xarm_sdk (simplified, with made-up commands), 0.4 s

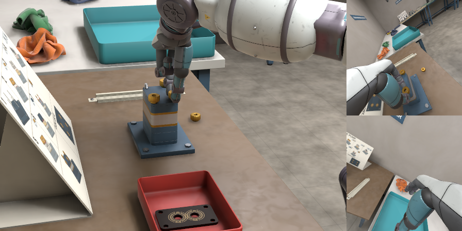R 544 -429 445, 0 0 -100, 100 0 0, 119, tips 21 -14 152, 30 130 154, 6 130 155. L 683 200 135, 1 1 -100, -21 98 1, 8, tips 22 -39 153, 23 -78 154, 9 -56 78. Camera 837 1342 585, -12 -91 -40, -99 13 1
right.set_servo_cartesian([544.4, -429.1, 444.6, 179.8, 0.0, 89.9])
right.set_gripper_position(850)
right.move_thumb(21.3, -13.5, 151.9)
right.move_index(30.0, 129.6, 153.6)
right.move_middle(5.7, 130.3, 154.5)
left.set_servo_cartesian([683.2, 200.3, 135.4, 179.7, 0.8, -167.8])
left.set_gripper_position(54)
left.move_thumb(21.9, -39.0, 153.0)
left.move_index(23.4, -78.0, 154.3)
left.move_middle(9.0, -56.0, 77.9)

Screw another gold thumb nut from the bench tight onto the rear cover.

right.set_servo_cartesian([544.9, -429.3, 444.5, 179.8, -0.1, 89.9])
left.set_servo_cartesian([682.1, 196.7, 132.1, 179.8, 0.2, -209.6])
left.set_gripper_position(0)
left.move_thumb(23.4, -53.8, 149.0)
left.move_index(25.5, -64.3, 150.2)
left.move_middle(9.0, -56.1, 77.8)
